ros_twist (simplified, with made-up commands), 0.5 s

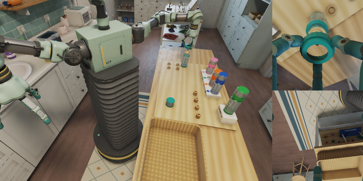R 321 -468 393, 0 0 -100, 0 100 0, 142, tips 0 -82 147, 71 41 147, -71 41 147. L 139 713 215, 0 0 -100, -83 -55 0, 51, tips 0 34 146, 29 -17 146, -28 -17 146. Base. Camera 787 -364 780, -58 45 -68, 61 79 0

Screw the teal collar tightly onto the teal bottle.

right_twist: {linear: {x: 0.000, y: 0.000, z: 0.000}, angular: {x: 0.00, y: 0.00, z: 0.00}}
right_gripper: {position: 0.142}
right_thumb: {thumb_x: 0.000, thumb_y: 0.000, thumb_z: 0.000}
right_index: {index_x: 0.000, index_y: 0.000, index_z: 0.000}
right_middle: {middle_x: 0.000, middle_y: 0.000, middle_z: 0.000}
left_twist: {linear: {x: 0.003, y: 0.002, z: -0.106}, angular: {x: 0.00, y: 0.00, z: 0.00}}
left_gripper: {position: 0.036}
left_thumb: {thumb_x: 0.000, thumb_y: 0.000, thumb_z: 0.000}
left_index: {index_x: 0.000, index_y: 0.000, index_z: 0.000}
left_middle: {middle_x: -0.002, middle_y: 0.001, middle_z: 0.002}
cmd_vel: {linear: {x: 0.000, y: 0.000}, angular: {z: 0.000}}
